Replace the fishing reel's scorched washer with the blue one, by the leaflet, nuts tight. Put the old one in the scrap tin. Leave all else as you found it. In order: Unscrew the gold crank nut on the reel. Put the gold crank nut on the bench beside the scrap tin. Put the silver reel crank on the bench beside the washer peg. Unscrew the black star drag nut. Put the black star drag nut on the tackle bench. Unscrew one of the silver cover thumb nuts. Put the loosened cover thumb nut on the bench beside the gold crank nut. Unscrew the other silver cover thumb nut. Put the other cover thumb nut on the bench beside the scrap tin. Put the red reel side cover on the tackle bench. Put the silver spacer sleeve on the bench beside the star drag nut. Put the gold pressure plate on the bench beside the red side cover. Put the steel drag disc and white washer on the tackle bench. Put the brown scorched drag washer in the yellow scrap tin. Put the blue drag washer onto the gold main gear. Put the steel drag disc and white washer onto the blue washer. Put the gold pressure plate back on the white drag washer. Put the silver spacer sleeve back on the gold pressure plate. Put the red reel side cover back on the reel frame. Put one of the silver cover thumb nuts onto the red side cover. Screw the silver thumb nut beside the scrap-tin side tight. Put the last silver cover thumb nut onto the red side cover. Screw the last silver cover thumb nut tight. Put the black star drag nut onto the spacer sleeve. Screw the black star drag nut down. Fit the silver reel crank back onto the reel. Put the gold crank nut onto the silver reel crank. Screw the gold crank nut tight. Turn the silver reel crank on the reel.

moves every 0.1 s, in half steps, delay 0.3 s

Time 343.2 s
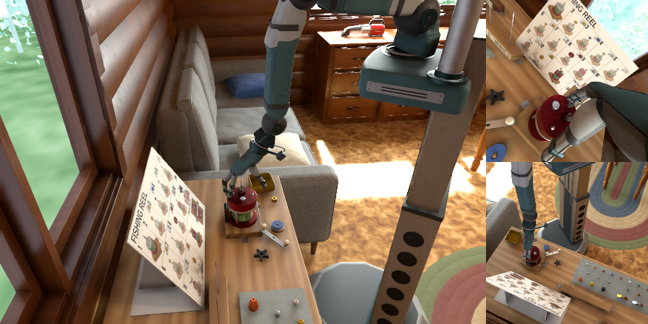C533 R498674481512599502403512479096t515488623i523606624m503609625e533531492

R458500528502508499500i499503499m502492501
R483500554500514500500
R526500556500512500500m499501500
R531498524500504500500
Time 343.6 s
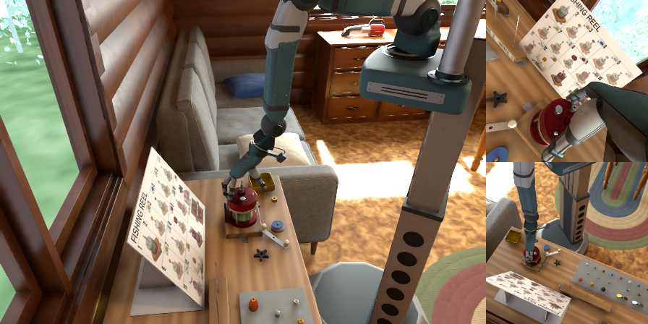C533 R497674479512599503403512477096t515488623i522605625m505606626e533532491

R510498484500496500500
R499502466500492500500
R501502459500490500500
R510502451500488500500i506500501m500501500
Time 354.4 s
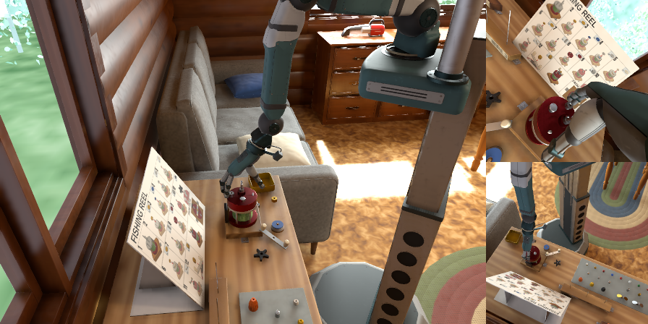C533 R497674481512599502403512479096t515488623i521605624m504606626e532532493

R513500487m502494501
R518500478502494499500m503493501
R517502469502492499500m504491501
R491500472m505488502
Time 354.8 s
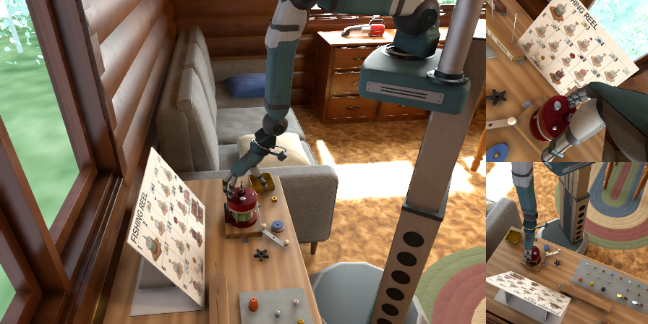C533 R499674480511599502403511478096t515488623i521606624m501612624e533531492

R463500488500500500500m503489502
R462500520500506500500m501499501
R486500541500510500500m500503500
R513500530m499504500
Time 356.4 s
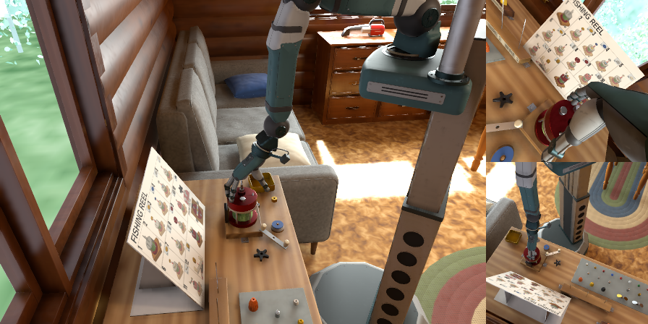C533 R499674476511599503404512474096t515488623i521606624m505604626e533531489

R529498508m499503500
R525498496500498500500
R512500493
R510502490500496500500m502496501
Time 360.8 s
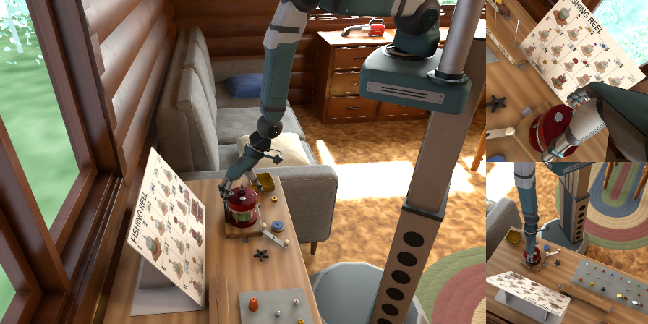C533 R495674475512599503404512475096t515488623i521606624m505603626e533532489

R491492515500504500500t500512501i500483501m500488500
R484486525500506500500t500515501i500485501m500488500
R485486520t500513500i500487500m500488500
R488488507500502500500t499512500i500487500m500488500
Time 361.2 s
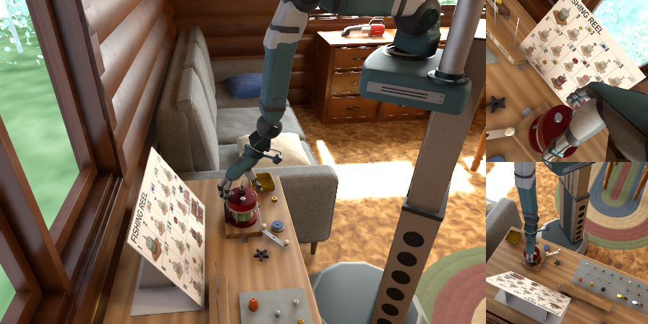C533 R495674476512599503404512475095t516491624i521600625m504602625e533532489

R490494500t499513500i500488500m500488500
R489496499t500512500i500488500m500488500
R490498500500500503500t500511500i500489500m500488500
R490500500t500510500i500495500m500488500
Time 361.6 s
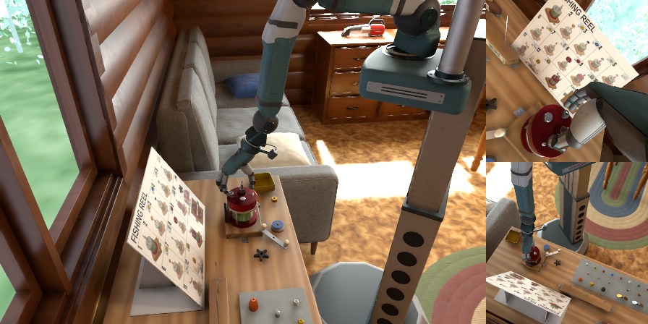C533 R492671478512599503403512478060t515508624i521581625m504585625e533530492

R492500499498500504500t500509500i500496500m500495500
R492500499498502504500t500503500m500496500
R490500500497504505500i501500500m499500500
R488500501497506505500t501506498i500495499m500496499
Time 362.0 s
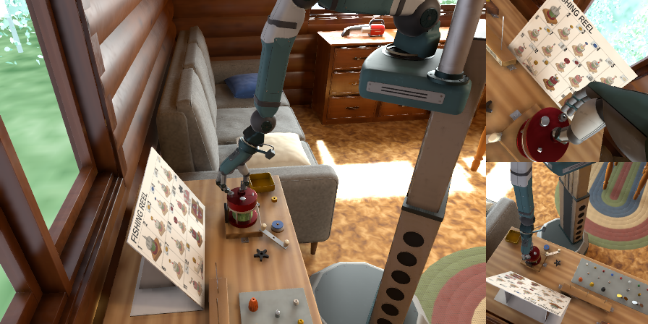C533 R490671478511599503403511478033t515522625i521570625m504570625e533530492

R488500501495506504500t500501500i500499500m500499500
R490500500495506504500t501507498i499495499m500498499
R492508503495508507500t501513497i499492498m500496499
R498518507493510508500t500499501i500502501m500500501
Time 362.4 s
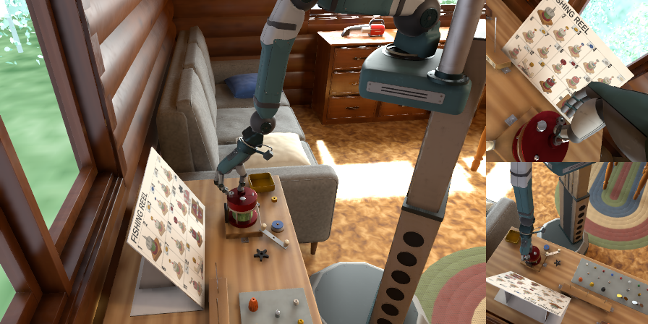C533 R487671478507600500402507480025t515527624i521566625m504567625e533531492

R500522510493508508500t499494502
R499518508497506505500m500502501
R499512506497504502500i500502500
R501510502t499498500
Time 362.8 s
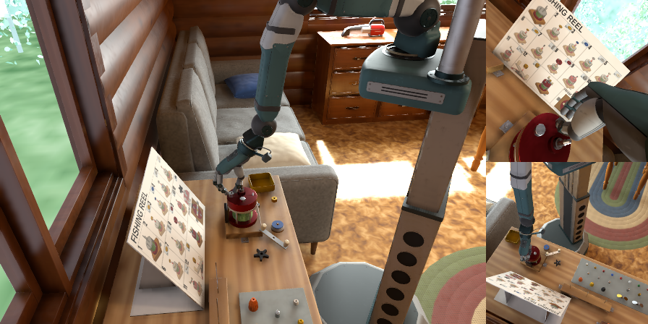C533 R486674479503600495401502486018t516532623i521564625m504566625e532534493

R503508500
R503504500t498497500
Rt497497500
Rt495497500
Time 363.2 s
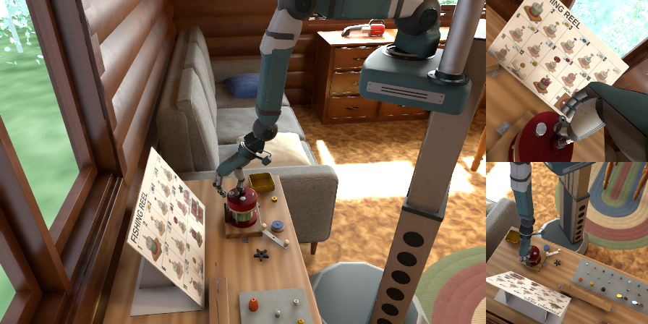C533 R485676479501600494401500488024t517528624i521567625m504567626e531537494

Rt495503500i500495500m500494500
Rt494504500
R505502493t493504500i500495500m500494500
Rt492499500i500494500m500495500
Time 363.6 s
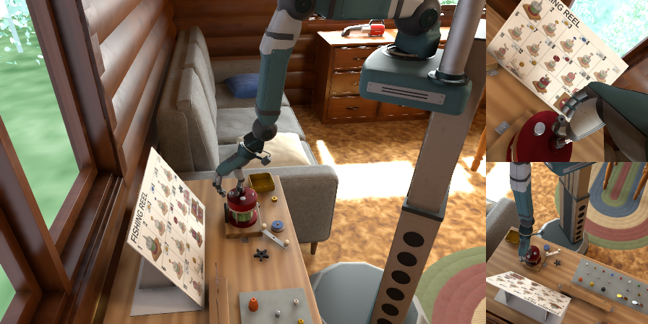C533 R485676480501600494401501489025t521527624i521567625m504567626e531537494

Rt491503499i500499499m500499499
Rt491508498i500497499m500499499
Rt492514495i500495497m500498498
R509504485t492517494i500493497m500497498
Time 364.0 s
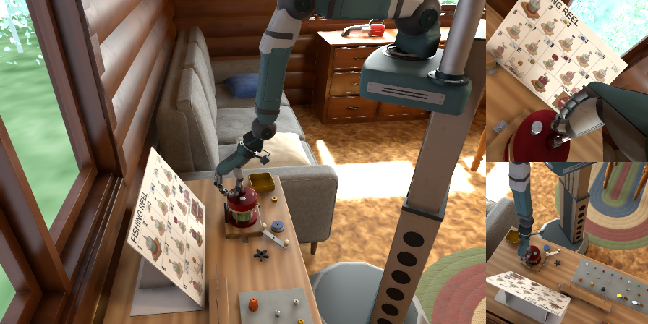C533 R485676481502600495401501489016t525529625i521560626m504559626e531537495

R506504485
Rt493515495
hold
hold
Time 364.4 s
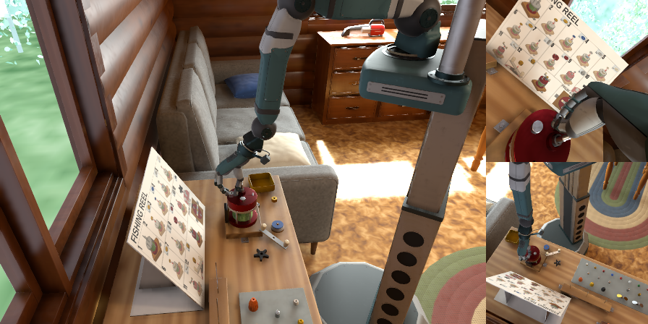C533 R485676481503600494401502489011t524531625i521558624m504557623e531537495

Rt497514495i499494498
Ri499493498
Rt499513496
Rt499512496
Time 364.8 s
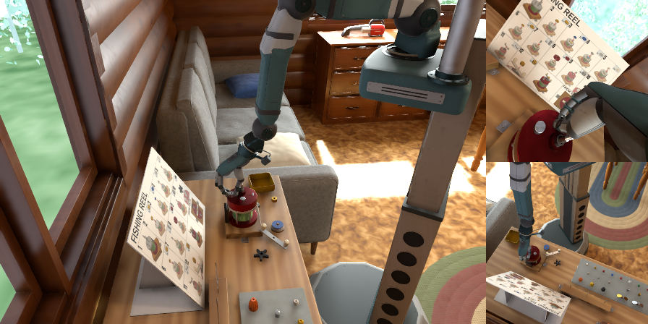C533 R486676480502600494401502489010t521533624i521559624m504556623e531537494

R500500497
R499498498
R499496498t500513496i500491497m500498500
R499494498
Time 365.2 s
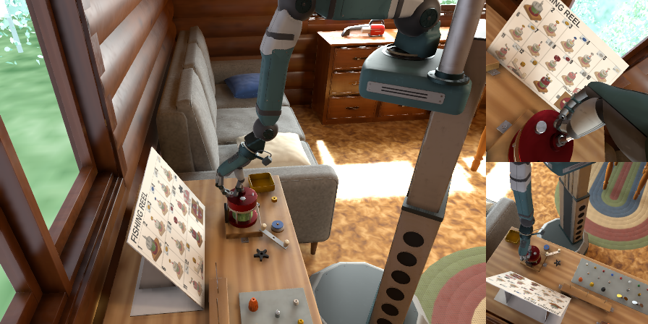C533 R486676480501600494401501489009t520534624i520559624m504556623e531538494

Rt501513496
Ri499490497
Rt502513496m500499500
R499496498t502513496i500490497
R500498500
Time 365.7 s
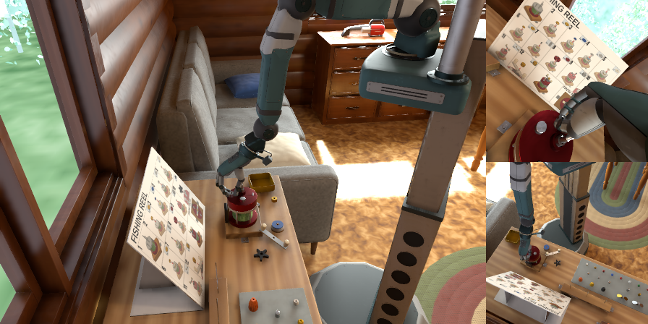C533 R486676480501600494401500488008t520534624i521559624m504555623e531537494

R500492500t500508498i500492497
R500482500
R500472500
R503464500
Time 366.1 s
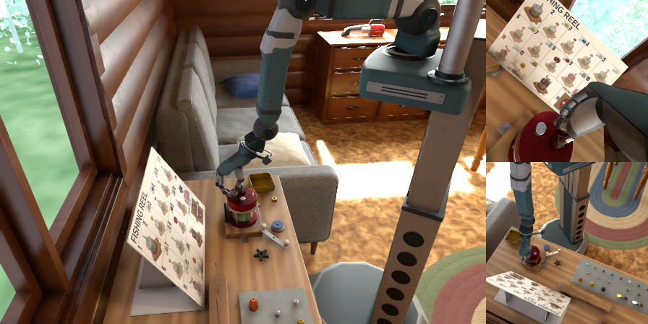C533 R486675480501600494401500488007t522535624i521559625m504555623e531537494

R501458502
R501458502
R500462510500502500500
R499468521500504500500
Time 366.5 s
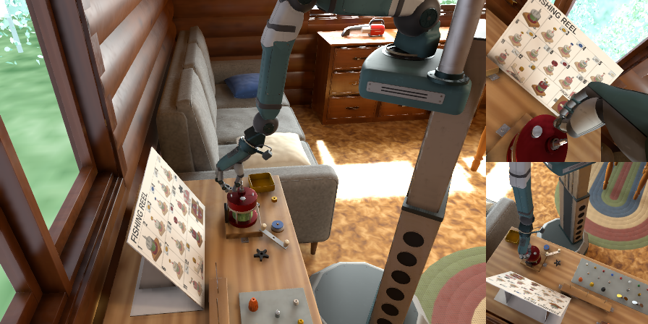C533 R486670479501600494401500488007t521534624i521558625m504555623e532532494

R498484542500508500500
R499498564500514500500
R499510587500520500500
R498512601500522500500
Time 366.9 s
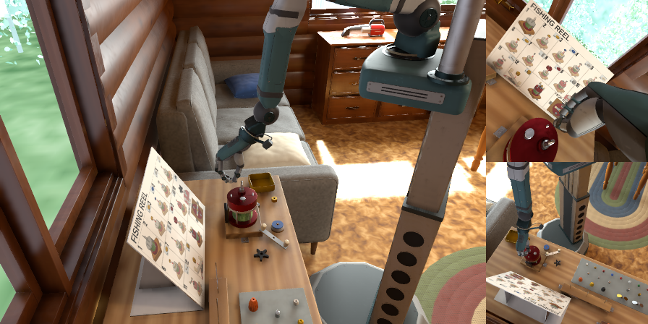C533 R486662482501600494401500490007t521534624i521558625m504555623e534524495

R497512609500524500500
R496512612500524500500t500510497
R498518611502524499500t500509497
R498524608502522499500t500510497i499491497
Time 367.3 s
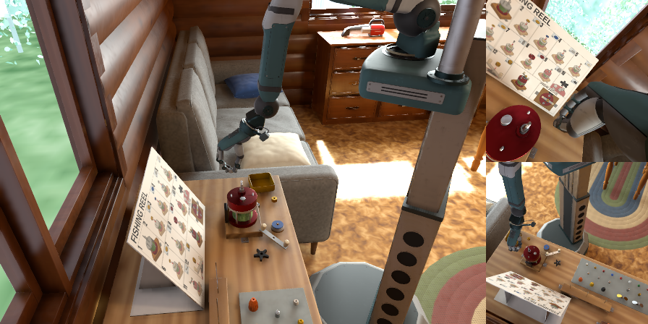C533 R485663497500600493400500502007t521534624i521558625m504555623e533524505

R498538598500520500500i499492497
R500556584500518500500t501511497i500491497
R500576561501512502500t502512496i500490496m500498499
R499590541501508502500t502513496i500489496
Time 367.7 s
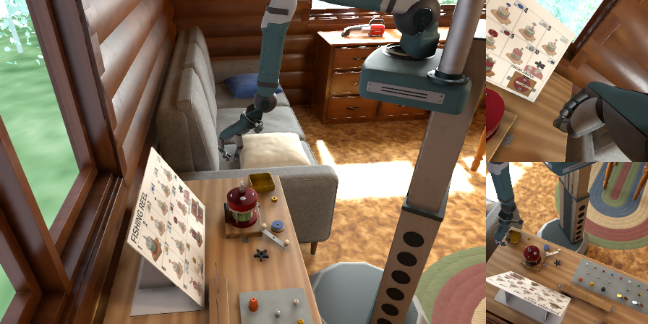C533 R485666517499600493401501517007t521535624i521558625m504555623e532528519

R502602522i499488496
R502604509
R502598503
R501584502
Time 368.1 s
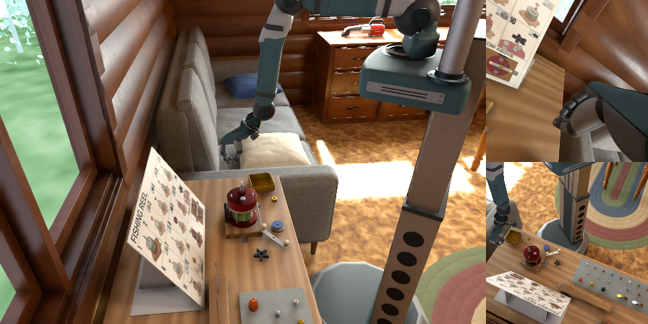C533 R484681532499600494404500528006t523535624i521558625m504554623e531542527

R500562500
R500538500
R500516500
Rt497508498i500492497m500501501
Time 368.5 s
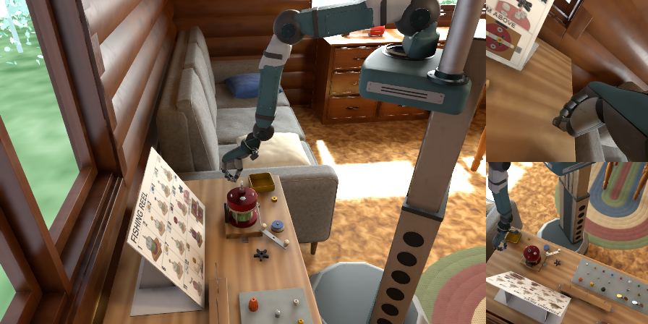C533 R484701533499600494404501529005t524536624i520558625m504554623e532563528

R500500500
Rt497508498
Rt499506498i500494498
Rt500502500i500498500
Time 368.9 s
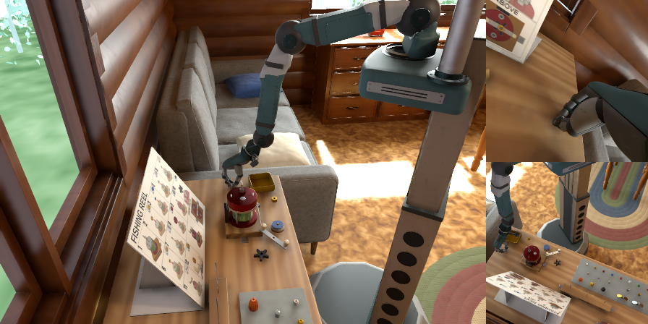C533 R484706533498600494404500529006t523535624i520558625m504554623e533568528

Rt501499500i500501500m500501500
Rt501497500i500503500m500503500
Rt501496500i500505500m500505500
Rt497492500i500509500m500512501
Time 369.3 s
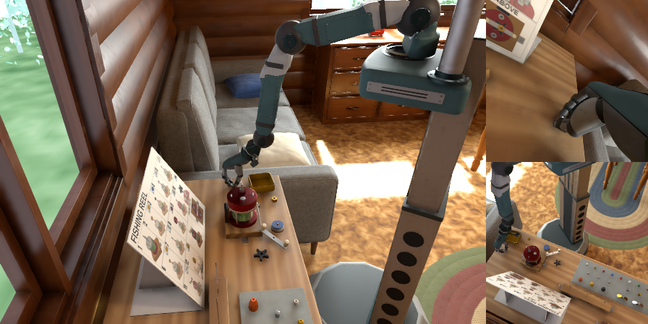C533 R484706533498600494404500529008t521534625i520559625m504554624e533568528

Rt494493500i500506500
Rt492493499i501503500
Rt493496499m500502501
Rt497499500
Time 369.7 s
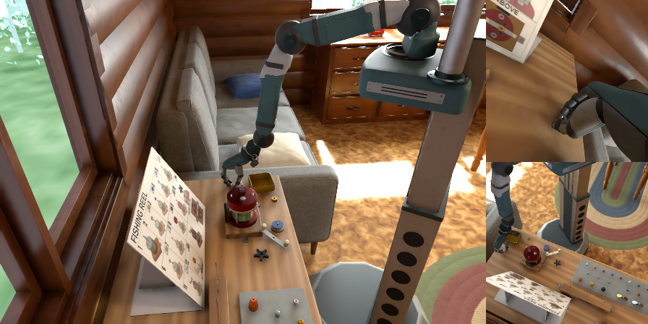C533 R484706533498600494404500529018t522530625i520565625m504561624e533568528

Rt500502500
Rm500501500
Rt501502500m500502500
hold
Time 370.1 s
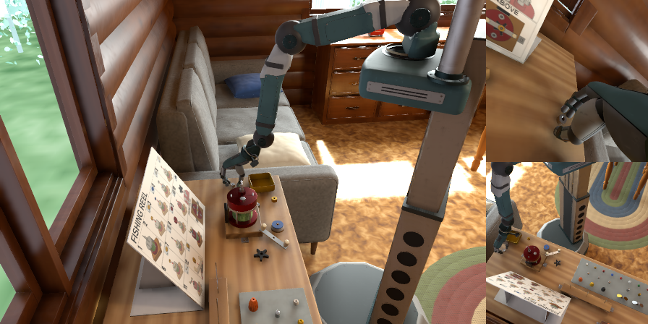C533 R484706533498600494404500529028t514524624i521568625m504567625e533568528

hold
R500476500t501496500i500504500m501506501
R500446500
R500416500t500497500m500503500
R500398500m500499500
R500386497
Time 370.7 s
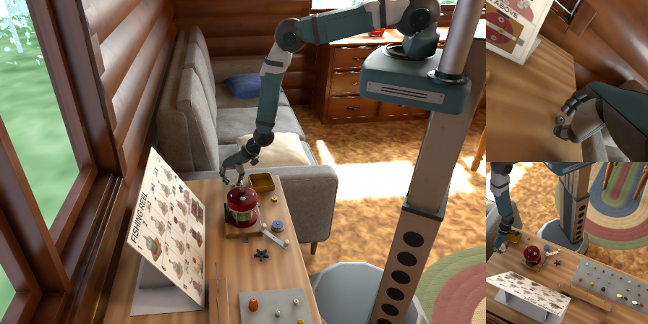C533 R484703533498600494404500529031t515524624i521570625m504571625e532566528

R501386494m500499500
R504390479500494497500
R508400461502490499500
R512420437502484499500
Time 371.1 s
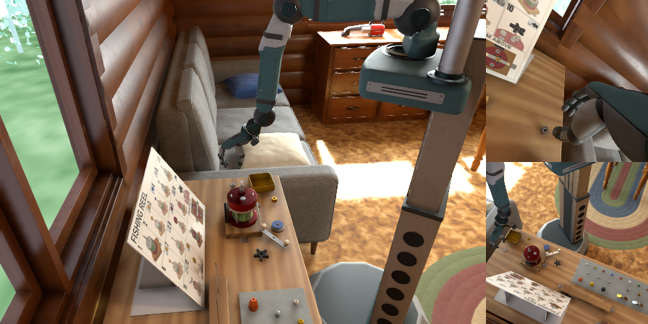C533 R484682533497600494404499529034t515522624i521572625m505572626e531546528

R515442415503478498500
R518466397503472498500
R520482386504470499500
R522492382504468499500
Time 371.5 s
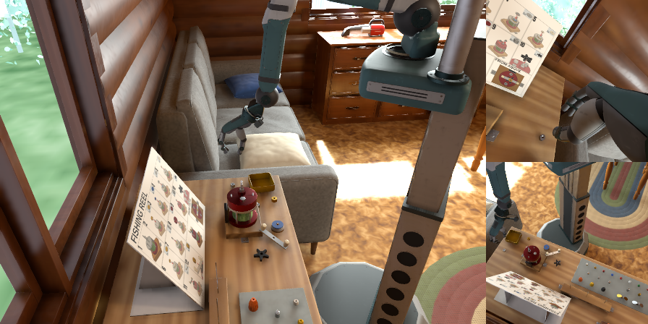C533 R486663524498600495402500521034t515522624i521572625m504571625e533526523

R520494383504468499500
R521496390503470500500
R518500402503474500500
R514516431500482500500
